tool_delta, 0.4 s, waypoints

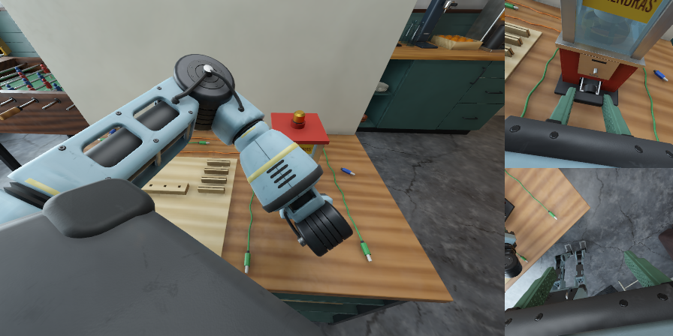R 393 116 18, -1 100 -1, 85 1 -53, 110. L 119 420 314, 1 61 79, 100 0 -1, 43. Base. Head 32 45. Camera 520, 0 71 71, 100 0 0

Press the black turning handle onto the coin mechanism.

R500498499499501501500 L511505522499505501490 B500500500
